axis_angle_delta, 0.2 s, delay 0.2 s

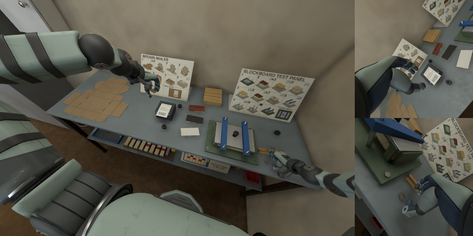R 475 -411 29, 5 2 -100, 97 23 5, 21, tips 13 16 90, 14 62 90, 5 36 61, -8 34 54. L 483 243 349, 1 0 -100, -99 17 -1, 36, tips 12 -15 104, 20 -63 105, 6 -63 105, -8 -34 55. Base. Head 17 53. Camera 125 21 695, 58 18 -80, 29 -96 0

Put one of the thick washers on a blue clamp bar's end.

right position: 0.0 0.0 -0.8; gripper: 2.2; thumb: 0.0 -0.1 0.0; index: -0.1 0.1 0.1; middle: 0.0 0.0 0.2; ring: 0.0 -0.1 0.2
left position: 0.0 0.0 0.0; rotation: -0.81 -0.59 -0.03 0.1; gripper: 3.5; thumb: 0.0 0.0 0.0; middle: 0.0 0.0 0.0; ring: 0.0 0.0 0.0
base: 0.0 0.0 0.0
